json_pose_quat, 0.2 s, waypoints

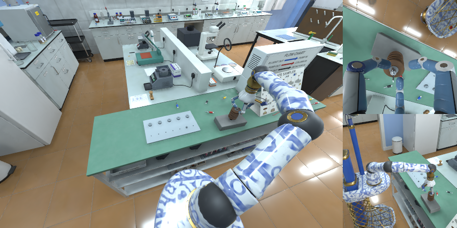R 520 -338 170, 0 -1 -100, -9 100 -1, 42, tips 0 -29 133, 25 14 133, -25 14 133. Base. Camera 19 144 732, 67 -7 -74, -10 -99 0
{"arm": {"position": [0.520, -0.338, 0.170], "rotation": [0.001, 0.043, -0.999, 0.003], "gripper": 0.042, "thumb": [0.000, -0.029, 0.133], "index": [0.025, 0.014, 0.133], "middle": [-0.025, 0.014, 0.133]}, "base": [0.000, 0.000, 0.000]}

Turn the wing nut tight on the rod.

{"arm": {"position": [0.529, -0.341, 0.159], "rotation": [0.000, 0.069, -0.998, 0.003], "index": [0.024, 0.014, 0.132], "middle": [-0.025, 0.015, 0.133]}}
